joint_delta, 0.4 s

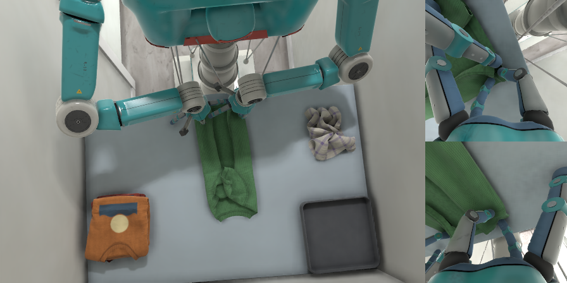R joints 54 32 -95 116 48 -71 -93, 246 -90 816, -1 9 -100, -97 -25 -1, 13, tips 0 -13 123, 96 0 108, 0 14 123, -96 0 108. L joints 28 19 -70 110 34 -92 97, 241 34 815, 0 -12 -99, -97 -26 3, 11, tips 0 13 123, 96 0 109, 0 -12 122, -96 0 108. Torso joints 554. Base. Camera 493 -74 1932, -13 1 -99, 10 99 0

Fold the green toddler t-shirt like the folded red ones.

R503499500489507508487487t500508500i500500500m500493500r500500500 L502501504490505507493489t500492500i500500500m500506501 B500500500
